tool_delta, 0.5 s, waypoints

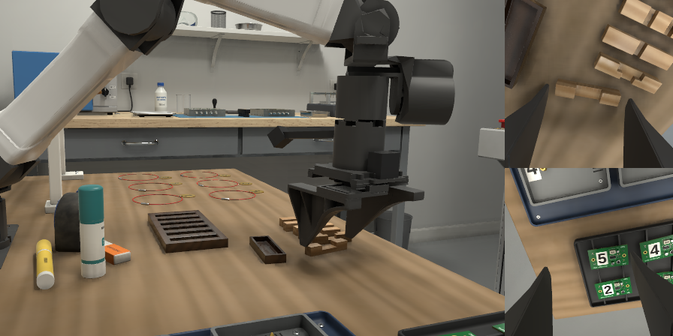R 186 78 131, -5 100 -1, -35 -1 94, 75. L 98 169 578, -1 100 0, 84 1 54, 72. Camera 993, 0 15 99, 100 -2 0

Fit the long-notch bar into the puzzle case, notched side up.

L499499504500499500500
